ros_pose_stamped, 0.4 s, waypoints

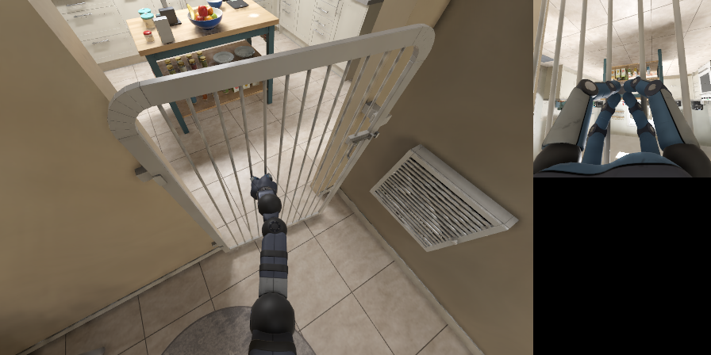R 674 24 307, 72 13 -68, 35 78 52, 10, tips 0 -14 146, 14 0 147, 0 12 146, -14 0 147. Base. Head 0 58. Camera 269 0 994, 53 0 -85, 0 -100 0
pose: {position: {x: 0.6738, y: 0.0243, z: 0.3066}, orientation: {x: 0.274, y: 0.875, z: 0.185, w: 0.354}}
gripper: {position: 0.0103}
thumb: {thumb_x: 0.0000, thumb_y: -0.0142, thumb_z: 0.1463}
index: {index_x: 0.0143, index_y: -0.0003, index_z: 0.1466}
middle: {middle_x: 0.0004, middle_y: 0.0122, middle_z: 0.1464}
ring: {ring_x: -0.0141, ring_y: 0.0003, ring_z: 0.1467}
base: {forward: 0.0000, left: 0.0000, turn_left: 0.000}
head: {pan: 0.001, tilt: 1.014}

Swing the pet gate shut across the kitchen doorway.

pose: {position: {x: 0.6814, y: 0.0283, z: 0.3070}, orientation: {x: 0.274, y: 0.875, z: 0.185, w: 0.354}}
gripper: {position: 0.0138}
thumb: {thumb_x: 0.0000, thumb_y: -0.0138, thumb_z: 0.1468}
index: {index_x: 0.0146, index_y: -0.0003, index_z: 0.1471}
middle: {middle_x: 0.0001, middle_y: 0.0157, middle_z: 0.1470}
ring: {ring_x: -0.0140, ring_y: 0.0004, ring_z: 0.1467}
head: {pan: 0.000, tilt: 1.014}
